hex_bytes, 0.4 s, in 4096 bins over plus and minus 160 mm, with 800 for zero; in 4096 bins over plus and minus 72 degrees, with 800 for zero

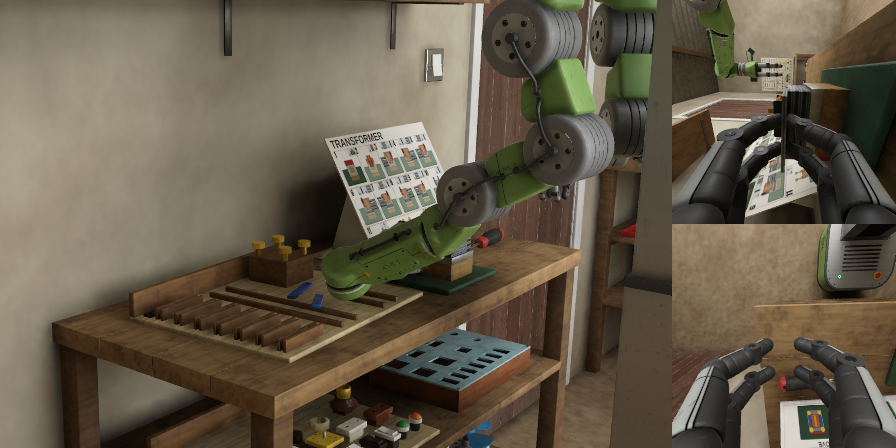R 502 401 2105, 0 100 0, -60 0 -80, 22, tips 18 -19 147, 18 19 147, -18 19 147, -18 -19 146. L 177 444 1800, 60 -4 80, 2 100 3, 0, tips 19 7 145, 18 -7 146, -18 -7 146, -18 7 146. Base. Camera 536, 0 22 97, 100 -2 0

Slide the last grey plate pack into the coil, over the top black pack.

800800800800800800D228008008008008008008008008008008008007F880B87F800800800FF5800800800800800800800800800800800800800800800
